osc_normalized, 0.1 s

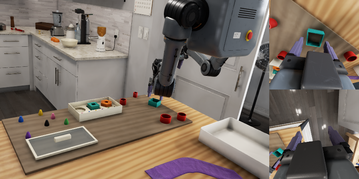R 567 -378 184, 20 -5 -98, 0 -100 5, 94. L 387 -36 71, 0 0 -100, -93 -36 0, 73. Base. Camera -602 975 608, 72 -61 -34, -61 -78 11

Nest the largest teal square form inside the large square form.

[0.000, 0.000, 0.000, 0.000, 0.000, 0.000, -1.00, 0.000, 0.000, -0.016, 0.000, 0.000, 0.000, -0.56, 0.000, 0.000, 0.000]
